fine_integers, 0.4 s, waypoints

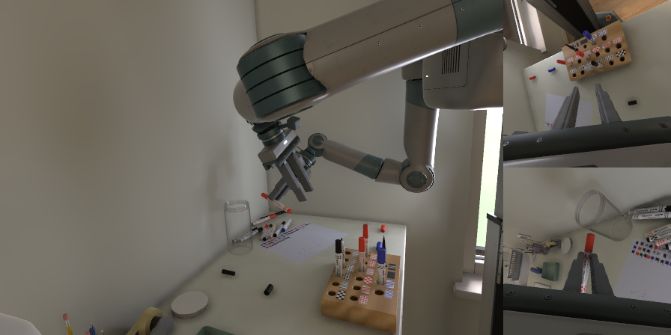R 533 -275 200, 65 44 -62, -31 -59 -74, 14. L 435 -59 285, -42 -14 -90, 45 83 -34, 33. Base. Camera 476 742 530, 12 -97 -21, -99 -11 -8
53284,-27536,20013,-22124,7421,-6798,1450,43541,-5915,28469,-7461,-26369,3603,3292,0,0,0

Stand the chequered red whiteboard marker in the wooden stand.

49814,-13985,28033,-21205,-4413,-6716,901,51377,-5928,34292,-5090,-24742,5180,3292,-5,5,0
